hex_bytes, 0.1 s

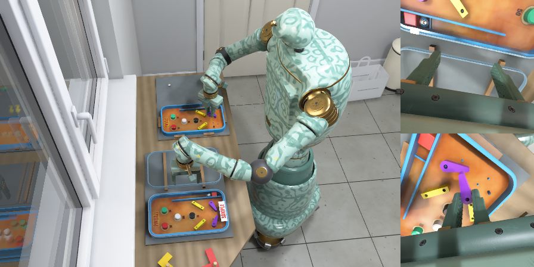R 47 1357 1330, 1 100 0, 79 -1 -61, 17. L -57 1335 924, 1 100 0, -100 1 -9, 84. Base. Camera 1425, 0 75 66, 100 0 0

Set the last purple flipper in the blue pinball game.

7A987C83C7FD8006E7FFF8008008008008008003C8800800800
